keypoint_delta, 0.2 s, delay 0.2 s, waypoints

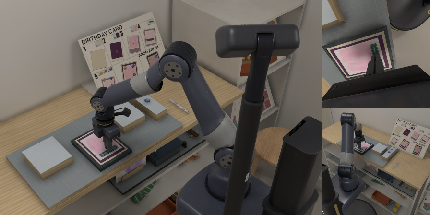R -198 1086 1089, 0 100 0, 67 0 -74, 2. Base. Camera 1152, 0 64 77, 100 0 0

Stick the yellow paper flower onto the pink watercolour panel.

R506481530475499517526499482 B500500500
